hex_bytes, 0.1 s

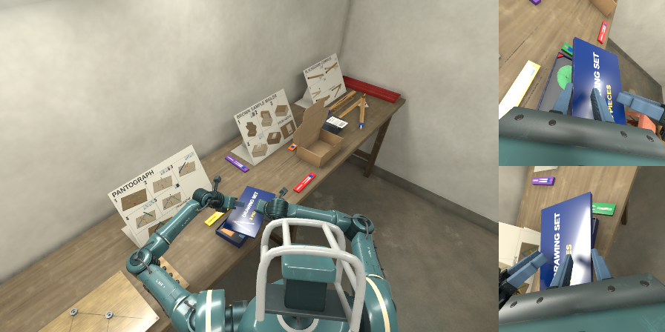R 59 965 797, -20 79 58, 92 36 -17, 35. L -48 966 842, 60 67 45, 78 -35 -51, 35. Base. Camera 1112, 0 67 75, 100 0 0

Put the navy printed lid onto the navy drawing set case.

7387AD8957BA840875AFD76F74582079A7C8869B04800800800
